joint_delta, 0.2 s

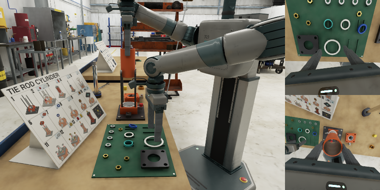R joints 117 34 -99 101 -67 92 -85, 579 -159 326, 0 0 -100, -50 -87 0, 73. L joints 95 30 -109 95 -88 73 -136, 632 154 54, 0 0 -100, -34 -94 0, 90. Torso joints 643. Base. Camera 1016 679 430, -50 -80 -33, -85 53 1

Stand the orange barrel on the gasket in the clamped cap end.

R459508478536459455519490 L500500500501500500501500 B500500500
